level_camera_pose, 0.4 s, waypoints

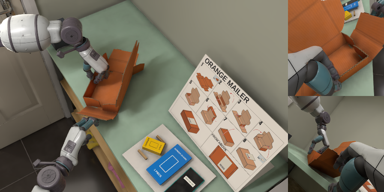R -215 1095 624, 38 62 69, 31 -79 54, 45, tips 22 25 154, 29 91 155, 6 90 154. L -213 1086 873, -15 99 4, -93 -15 34, 0, tips 22 -42 152, 27 -60 153, 7 -60 151. Base. Camera 1932, 0 81 58, 100 0 0
R446774406538562569531421554045t500500500i500500500m500500500 L447772468485599504407485534000t500500500i500500500m500500500 B500500500

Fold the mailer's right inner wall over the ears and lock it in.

R449764417528565571525424560045m499502500 L446775468484599504407484534000t503471489i502518492m500502499
